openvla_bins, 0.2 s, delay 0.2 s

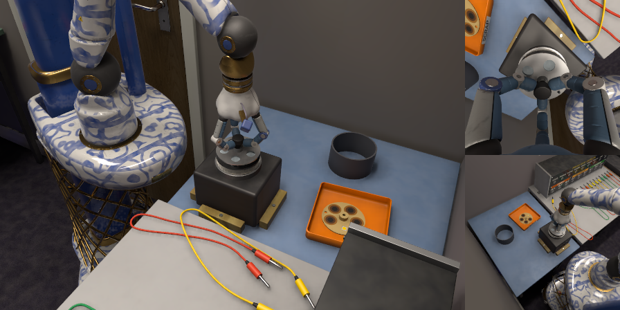R 12 -24 917, 2 76 66, -94 -21 27, 21, tips 0 -19 131, 16 9 132, -16 9 132. Base. Camera 1516, -1 -76 -65

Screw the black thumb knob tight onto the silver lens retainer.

128 128 128 128 128 128 45 128 125 129 131 130 129 125 130 129 128 128 128
